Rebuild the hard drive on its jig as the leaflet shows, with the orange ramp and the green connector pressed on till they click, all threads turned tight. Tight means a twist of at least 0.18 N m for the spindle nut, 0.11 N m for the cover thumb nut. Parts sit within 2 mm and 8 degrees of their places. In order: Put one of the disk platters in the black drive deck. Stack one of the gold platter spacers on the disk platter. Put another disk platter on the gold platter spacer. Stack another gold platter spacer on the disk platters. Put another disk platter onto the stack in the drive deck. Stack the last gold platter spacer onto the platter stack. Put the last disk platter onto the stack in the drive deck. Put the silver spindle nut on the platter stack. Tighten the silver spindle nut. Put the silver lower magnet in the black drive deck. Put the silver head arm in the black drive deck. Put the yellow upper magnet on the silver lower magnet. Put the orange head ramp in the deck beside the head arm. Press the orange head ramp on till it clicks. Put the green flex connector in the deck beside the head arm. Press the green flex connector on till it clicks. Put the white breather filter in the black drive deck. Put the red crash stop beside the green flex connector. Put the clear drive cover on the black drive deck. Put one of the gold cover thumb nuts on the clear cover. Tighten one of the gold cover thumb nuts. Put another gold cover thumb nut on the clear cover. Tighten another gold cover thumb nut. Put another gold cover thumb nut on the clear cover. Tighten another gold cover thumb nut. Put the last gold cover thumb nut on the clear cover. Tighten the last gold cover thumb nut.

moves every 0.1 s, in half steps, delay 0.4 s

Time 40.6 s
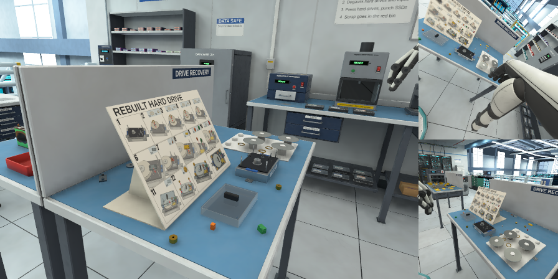C518 R660518442500600499419500558136t521485675i530648677m506649678r482650673l460647646e667460327

hold
R498494499
R498482499e500484500
R501468498e500466500
R501454498e500456500
R500448500e500458500
R498450499e500458500
R498456499e500458500
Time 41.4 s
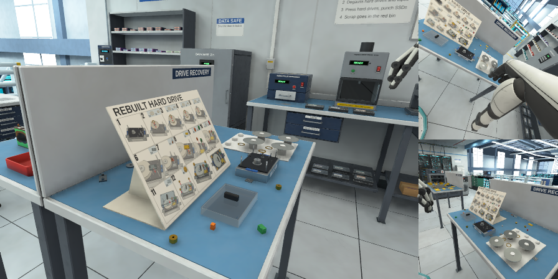C518 R660516442500600499419500558136t521485675i530648677m506649678r482650673l460647646e667459327

R501460498e500460500
R500458500e500460500
R500460500e500460500
R498460499e500460500
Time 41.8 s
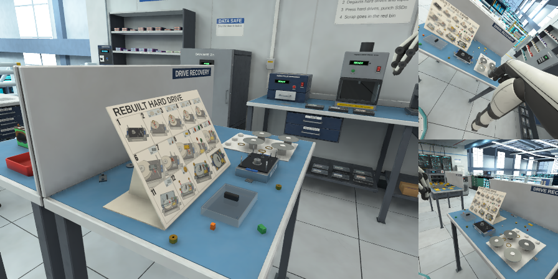C518 R660505442500600499419500558136t521485675i530648677m506649678r482650673l460647646e667449327

R501468498e500460500
R501480498e500468500
hold
R498500499
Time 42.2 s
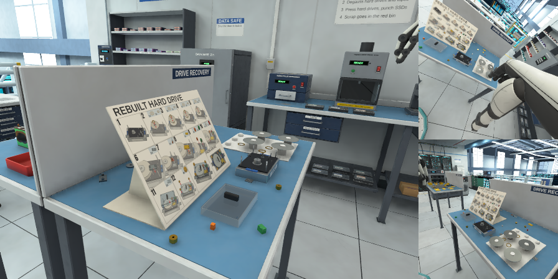C518 R660496442500600499419500558136t521485675i530648677m506649678r482650673l460647646e667440327

hold
hold
hold
B504500502
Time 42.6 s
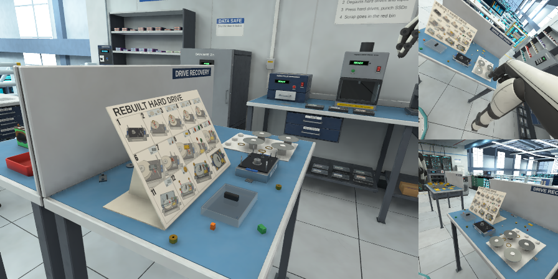C518 R661493442500600499419501558136t521485675i530648677m506649678r482650673l460647646e667434327

B516500507
B531501513
B544502518
B553502522
B558502525
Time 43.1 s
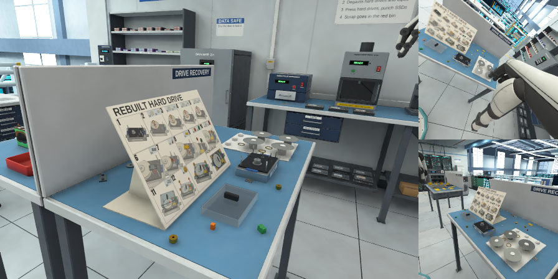C518 R660493442500600499419500558136t521484675i530648677m506649678r482650673l460647646e666434327

B557502525
B551502522
B542502518
B531501513
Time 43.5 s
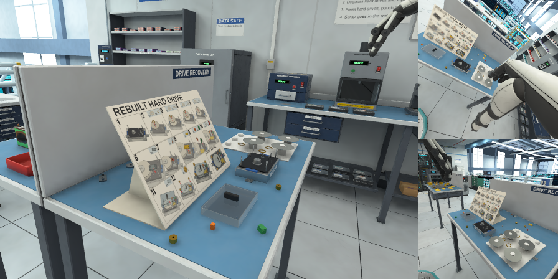C518 R639493450500600499416500554136t521484675i530648677m506649678r482650673l460647646e651434336

B516500507
hold
hold
hold
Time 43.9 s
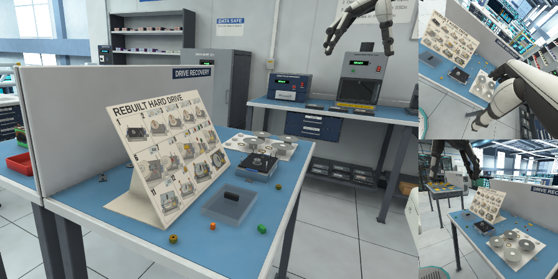C518 R610493460500600499412501548136t521484675i530648677m506649678r482650673l460647646e631434346

hold
hold
hold
hold
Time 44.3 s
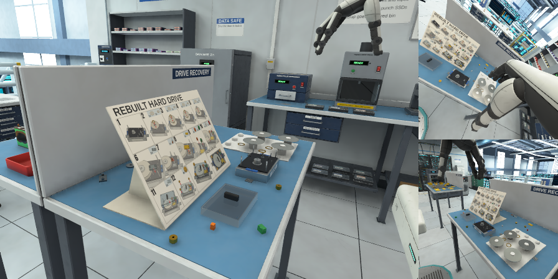C518 R606493461500600499412501547136t521484675i530648677m506649678r482650673l460647646e627434348

hold
Ri501500500r500497501
Ri502500500m501500500r500465500l501486506
Ri503500500m502500500r501423476l505444506
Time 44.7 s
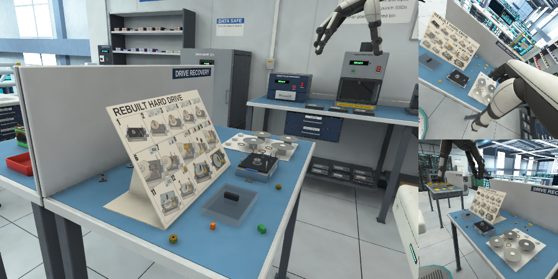C518 R606493461500600499412500547136t521484675i530648677m506649678r482650673l460647646e627434348

Rm503500500r503418439l510413476
Rr504449424l508429440
Rl504467438
Ri501500500r501499480l501497464
Rl501500492
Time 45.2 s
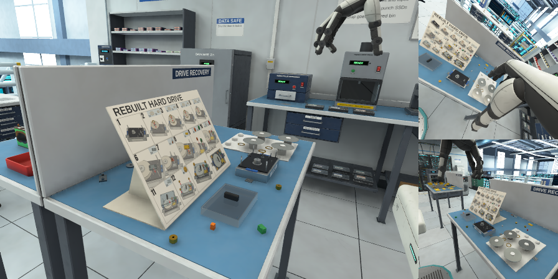C518 R606493461500600499412500547136t521484675i532648677m507649678r482588661l463607655e627434348

R496506502t500503501i500494501m500497500r500500499l501501495
R479528518500504500500t500509501i500488501m500491500
R462552535500508500500t500511501i500486500m500488500
R451568545500508500500t500511500i500489500m500488500
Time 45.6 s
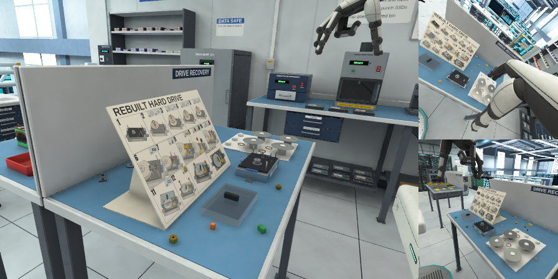C518 R606493461500600499412500547136t521484675i534648677m509649678r486557595l469555588e627434348

R446574549502508501500t500511500i500496500m500488500
R447576547502510501500t500506500i500496500m500495500
R446576549503510502500t500505500m500495500
R446574549504510500500t500513501i500492501m500495500r500500498l500500498
